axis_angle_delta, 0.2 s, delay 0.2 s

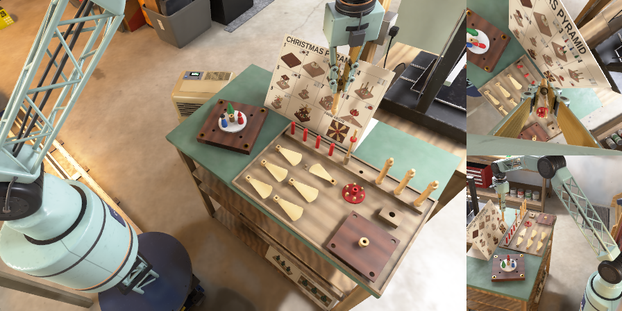R 866 -447 279, 1 -1 -100, 71 -70 2, 19. Base. Camera 194 -721 903, 36 47 -81, 66 -74 -13

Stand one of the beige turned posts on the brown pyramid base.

position: -2.8 10.0 0.9; rotation: 0.84 0.54 0.05 1.0; gripper: 0.9
base: 0.0 0.0 0.0
